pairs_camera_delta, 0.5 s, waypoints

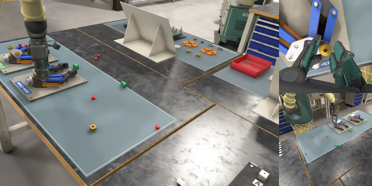R -436 -89 1115, -9 84 54, 18 54 -82, 32. Base. Camera 648, 9 -84 -54

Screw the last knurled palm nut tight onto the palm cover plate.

position x=+42 y=+1 z=-46 rotation rx=+1.2 ry=-10.8 rz=-7.0 grip=+16 | base forward=+0 left=+0 turn_left=+0.0
